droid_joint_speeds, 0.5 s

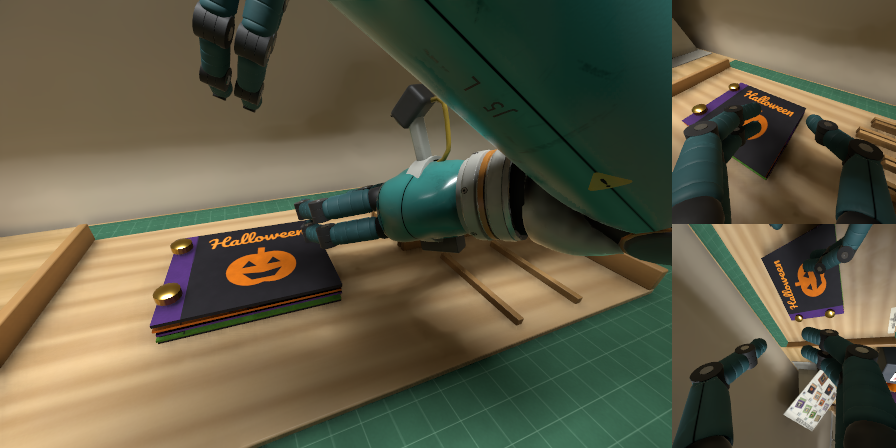R joints 107 59 -79 125 -105 68 114, 458 -43 242, 46 26 -85, -86 38 -34, 38, tips 0 -28 145, 12 27 146, -12 27 147. L joints 110 -12 -107 74 -126 108 50, 450 -114 111, 83 42 -37, 45 -89 -1, 50, tips 0 34 146, 12 -33 147, -12 -34 147. Torso joints 470. Base. Head -19 30. Camera 193 -29 245, 82 -28 -50, -32 -95 0

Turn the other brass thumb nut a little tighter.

[-0.10, 0.55, 0.10, 0.46, -0.42, -0.25, 0.15, 0.70, 0.000, 0.000, 0.000, 0.000, 0.000, 0.000, 0.000, 0.000, 0.000, -0.01, 0.00, 0.00, 0.00, 0.00, -0.01, 0.00, 0.60, 0.000, 0.000, 0.000, 0.000, 0.000, 0.000, 0.000, 0.000, 0.000, 0.001, 0.000, 0.000, 0.000, 0.00, 0.00]
